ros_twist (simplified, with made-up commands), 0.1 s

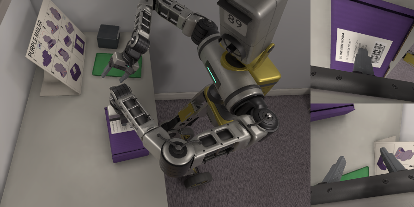R 450 -202 151, 57 -1 -82, 82 -2 57, 80. L 444 -5 83, 0 0 -100, -100 2 0, 0. Base. Camera 495 419 892, -21 -50 -84, -96 27 8

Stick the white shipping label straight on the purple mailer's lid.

right_twist: {linear: {x: 0.000, y: 0.000, z: 0.000}, angular: {x: 0.00, y: 0.00, z: 0.00}}
right_gripper: {position: 0.080}
left_twist: {linear: {x: -0.104, y: 0.001, z: 0.024}, angular: {x: 0.00, y: 0.00, z: 0.00}}
left_gripper: {position: 0.000}
cmd_vel: {linear: {x: 0.000, y: 0.000}, angular: {z: 0.00}}
